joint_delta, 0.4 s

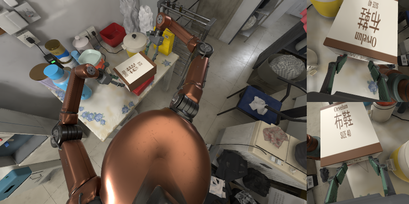R joints 26 85 -18 65 -65 93 -94, 515 -552 204, 10 48 -87, 98 -19 0, 80. L joints 78 11 -50 60 -97 80 -44, 562 -229 177, -10 -47 -88, -98 19 1, 80. Torso joints 369. Camera 75 -46 874, 22 -28 -93, -79 -62 0

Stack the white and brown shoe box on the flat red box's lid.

R493487495497498489492499 L485493494498494476492501
